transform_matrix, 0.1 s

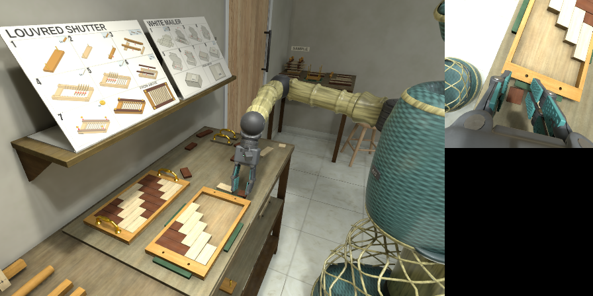R 643 26 64, 10 36 -93, 97 -25 1, 40. Camera 617 797 634, 11 -87 -47, -99 -13 0
matrix: 0.233 0.967 0.101 0.643 0.897 -0.254 0.362 0.026 0.376 0.007 -0.927 0.064; gripper: 0.040

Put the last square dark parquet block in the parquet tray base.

matrix: 0.234 0.967 0.098 0.642 0.898 -0.254 0.359 0.021 0.372 0.004 -0.928 0.060
